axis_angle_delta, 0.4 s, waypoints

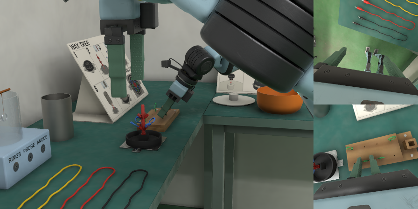R 520 -416 47, 57 -5 -82, -10 -100 0, 23. L 459 259 292, 0 0 -100, 0 -100 0, 110. Base. Camera 309 859 416, 17 -95 -26, -98 -17 -2

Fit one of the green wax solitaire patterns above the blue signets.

right position: 0.0 0.0 0.2; gripper: 1.7
left position: 0.0 0.0 0.0
